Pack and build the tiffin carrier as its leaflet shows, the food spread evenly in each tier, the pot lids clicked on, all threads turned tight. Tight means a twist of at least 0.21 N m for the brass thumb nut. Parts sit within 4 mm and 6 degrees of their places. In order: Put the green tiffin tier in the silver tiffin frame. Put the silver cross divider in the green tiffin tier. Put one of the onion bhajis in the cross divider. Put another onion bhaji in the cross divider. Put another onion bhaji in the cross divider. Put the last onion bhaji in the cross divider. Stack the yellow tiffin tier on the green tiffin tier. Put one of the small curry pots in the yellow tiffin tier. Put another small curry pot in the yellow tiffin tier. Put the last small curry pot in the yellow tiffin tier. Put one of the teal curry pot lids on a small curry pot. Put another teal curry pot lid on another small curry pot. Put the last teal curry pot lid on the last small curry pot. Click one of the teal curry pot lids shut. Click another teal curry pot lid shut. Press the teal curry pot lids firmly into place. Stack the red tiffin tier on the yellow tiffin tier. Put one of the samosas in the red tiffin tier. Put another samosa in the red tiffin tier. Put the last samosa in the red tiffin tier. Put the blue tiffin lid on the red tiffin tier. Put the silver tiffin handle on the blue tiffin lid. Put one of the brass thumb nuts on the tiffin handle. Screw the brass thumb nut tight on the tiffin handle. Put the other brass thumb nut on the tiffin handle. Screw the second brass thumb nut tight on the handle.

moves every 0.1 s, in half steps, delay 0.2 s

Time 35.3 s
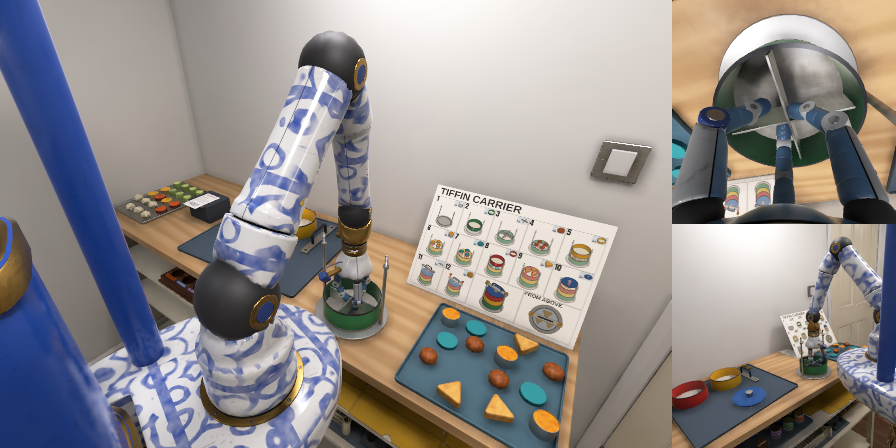C530 R510653414500600500483500598017t500475647i511506647m489506647e497517380

hold
Ri504502500m496502500
Ri504502499m496502499
Ri505503500m495503500
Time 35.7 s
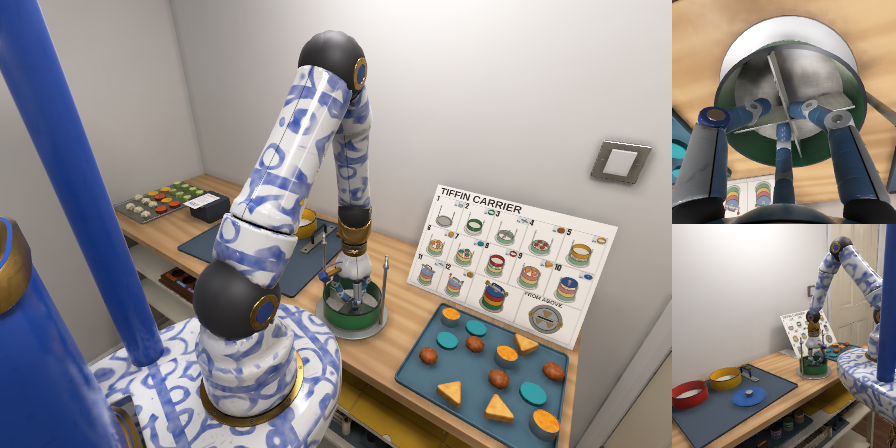C530 R510653414500600500483500598021t500475647i514507646m487508647e497516380

Ri503502500m497502500
hold
hold
hold
R498470501t500496500i507505500m493504500
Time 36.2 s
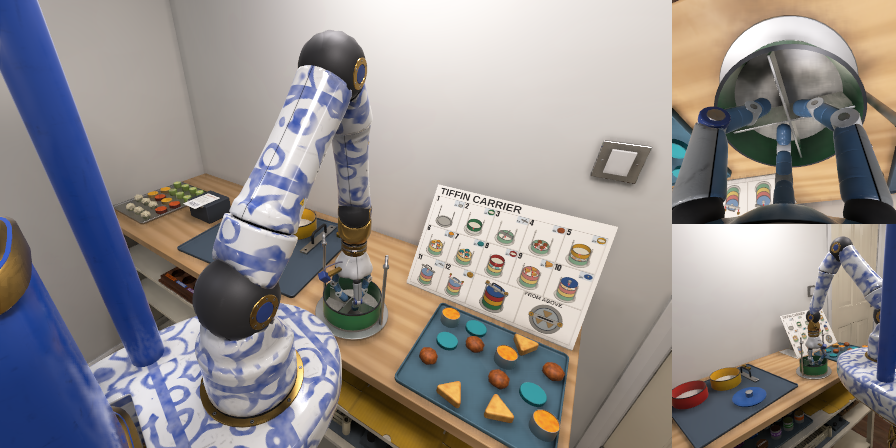C530 R510653414500600500483500598027t500475647i518510646m482510646e497516380

R498438501t500493500i510506500m490506500
R500410500
R502396499
R502388499
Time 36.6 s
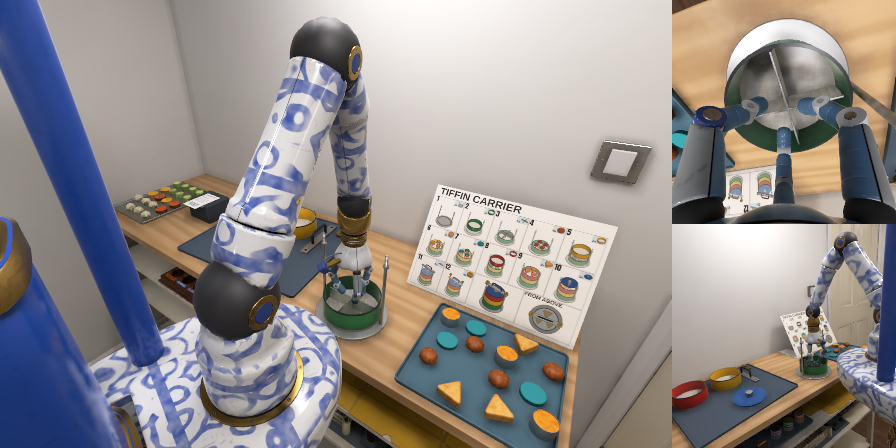C530 R510642414501600500483500598043t500469647i526515646m475515646e493510372

R505388496499498502500
R519392486499490502500
R534398474498482501500
R551416459498474501500
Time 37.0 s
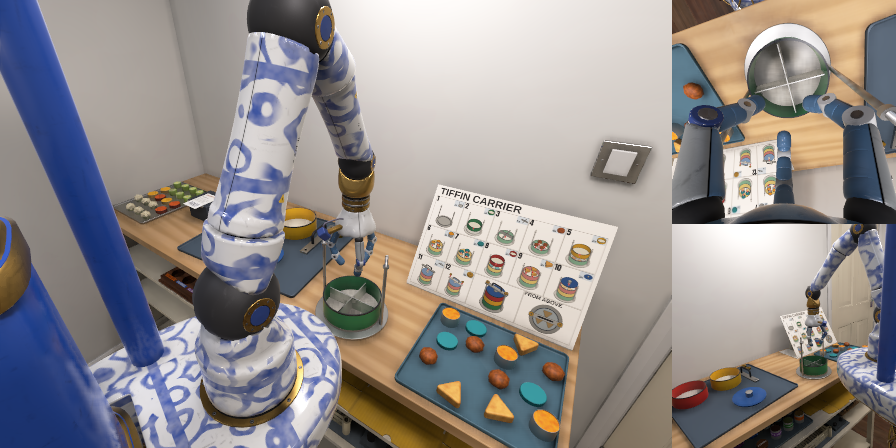C530 R511621413501600500481500598047t500468647i528516646m473516646e486503360

R564434448498468501500
R573462442498464501500
R576486439498462501500
R576512439500460500500
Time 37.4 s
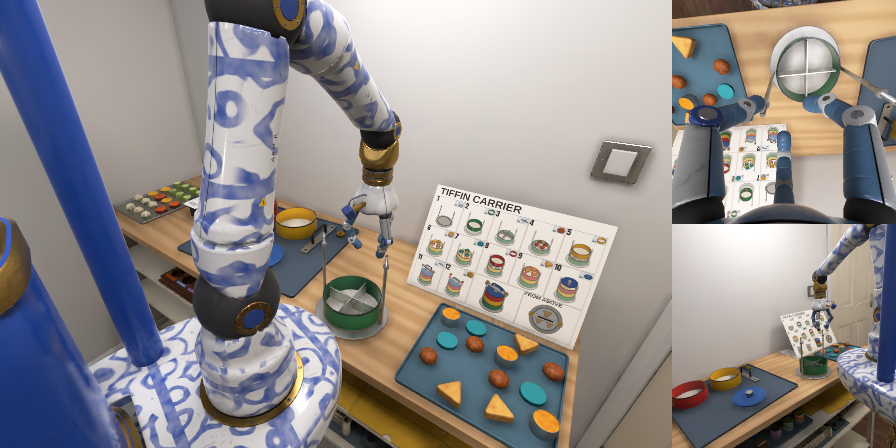C530 R524604402500600500459500591048t500468647i528516646m472516646e479499348

R576530439500462500500
R572548440498464499500
R569564443498466499500
R562578449499468498500
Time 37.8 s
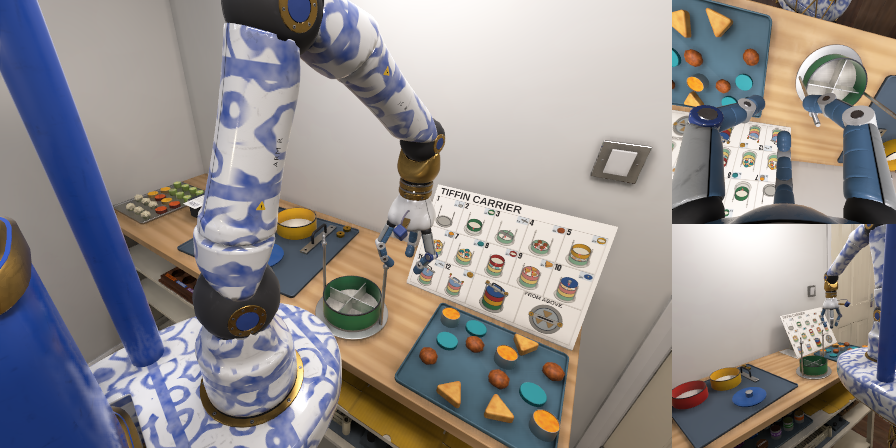C530 R539610389499600500436500576048t500468647i528516646m472516646e486500348

R554588456499472498500
R543598463499478498500
R535602471499484498500
R526604480499488498500
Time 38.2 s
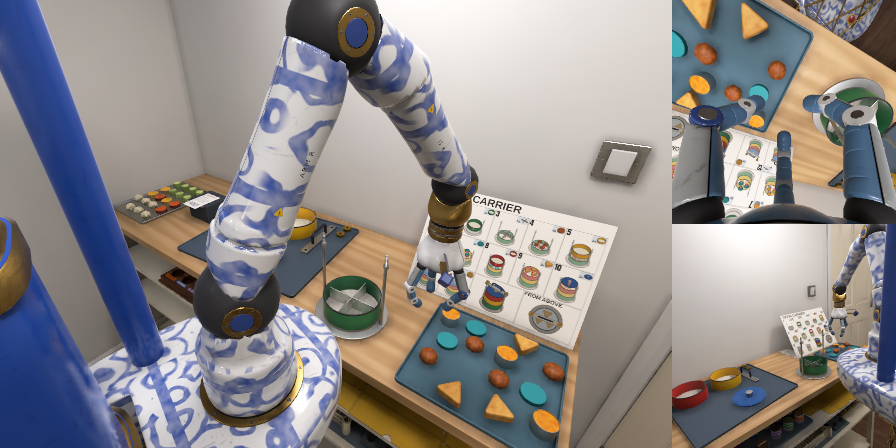C530 R550625380499600500422499563048t500468647i528516646m472516646e498505349

R519600486499490498500
R510582493
R503560497
R500532500
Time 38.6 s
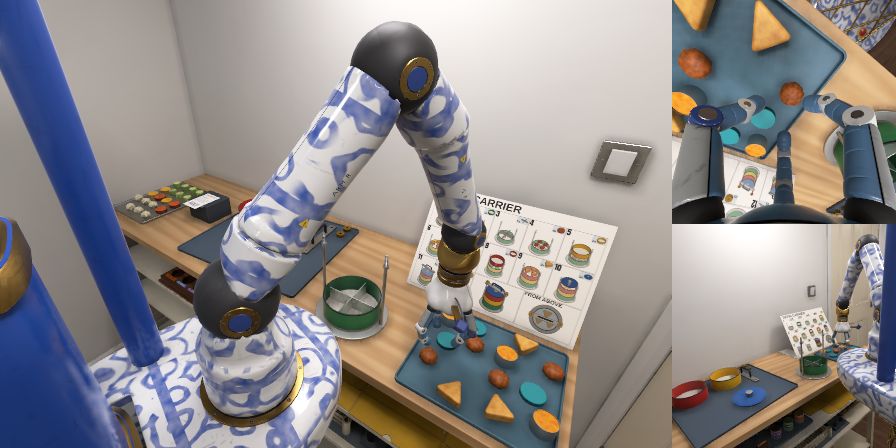C530 R555648376499600499417499556048t500468647i528516646m472516646e517517353

R498512501501500498500
hold
hold
Rt500506500i502501500m498501500
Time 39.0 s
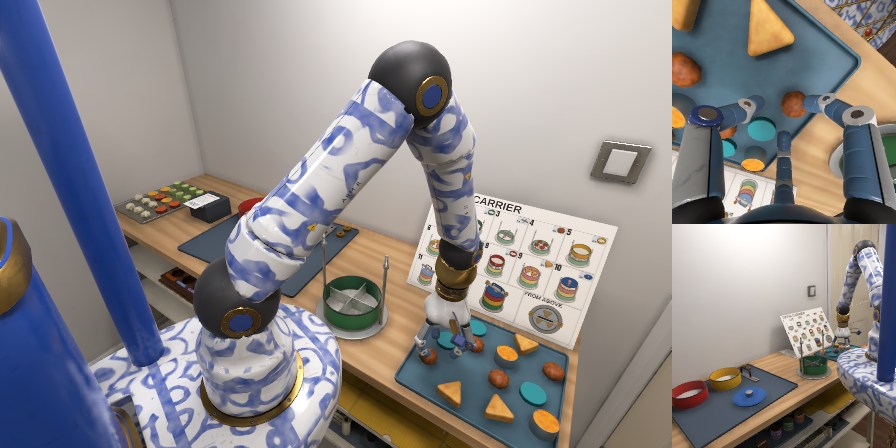C530 R555652376500600500417500556048t500468647i528516646m472516646e519519355

Rt500506501
Rt500511497
Rt500515494
Rt500515493
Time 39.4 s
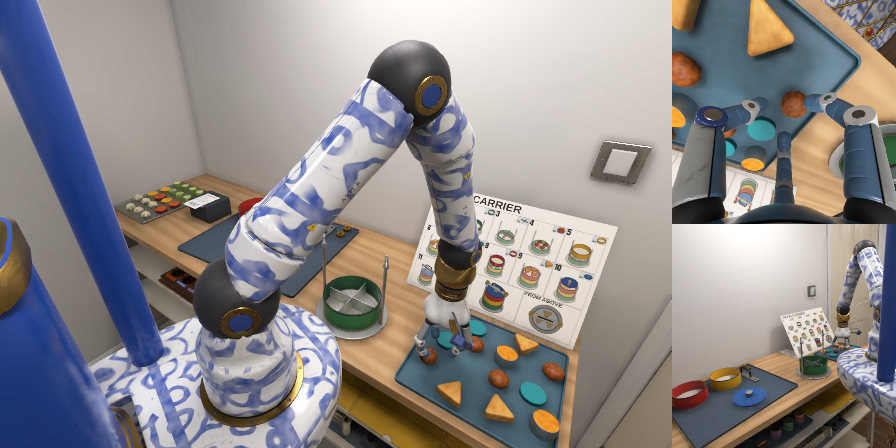C530 R555652376500600500417500556046t500473647i529517646m471517646e519519355

Rt500512494
Rt500510496
Rt500509496
Rt500508496
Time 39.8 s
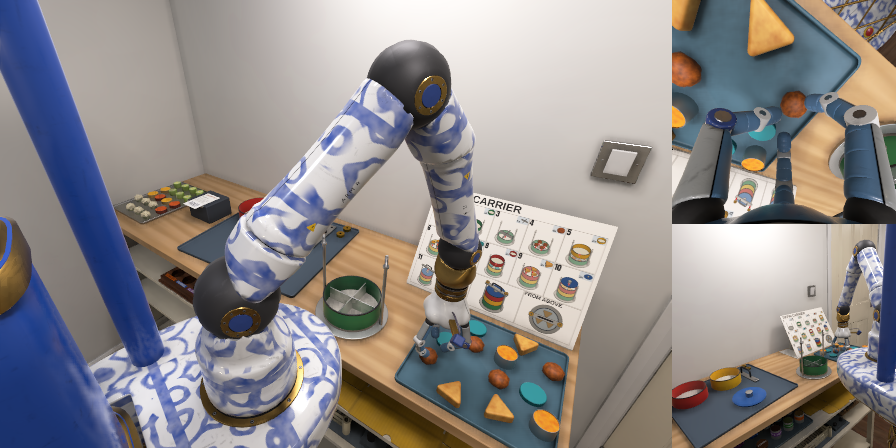C530 R555652376500600500417500556035t500491639i530517646m471517646e519519355

Rt500508496
Rt500508496
Rt500507496
R500502500t500507496
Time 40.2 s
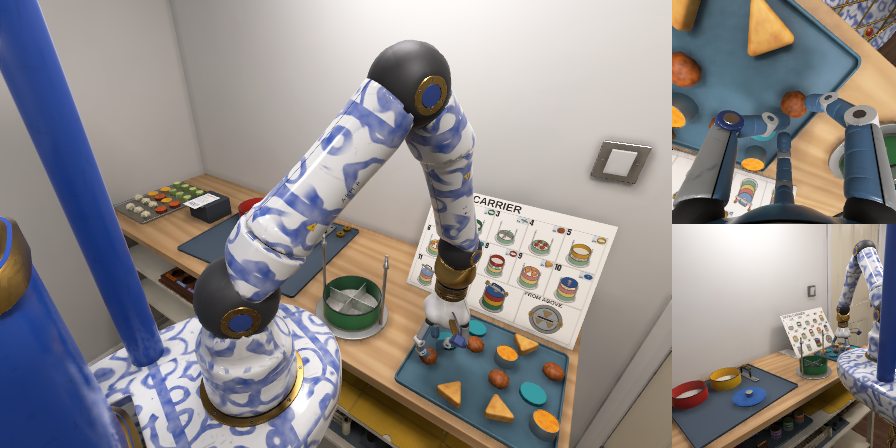C530 R555652376500600500417500556029t500500635i530517646m471517646e519519355

R498516501t500507496
R498530501t500509492
R498534501t500509492
R500530500t500509492
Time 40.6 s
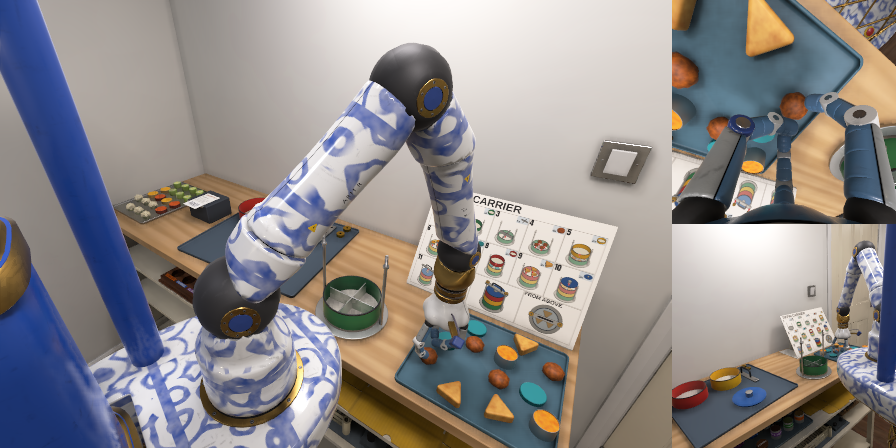C530 R554655376500600500417500556036t500511629i530517646m471517646e521521356

R499518498t500506494
hold
Rt500502497
Rt500501497
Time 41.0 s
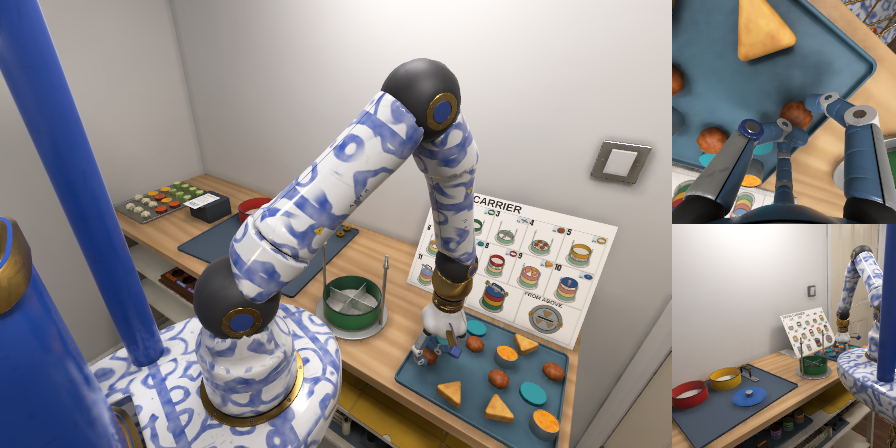C530 R554660376500600500417500556042t500520620i530517646m471517646e523524357

Ri496498500m505497500
Rt500501497
Rt500501497i496498500
Rt500501497i496498500m503498500
Rt500501497i495498500m503498500
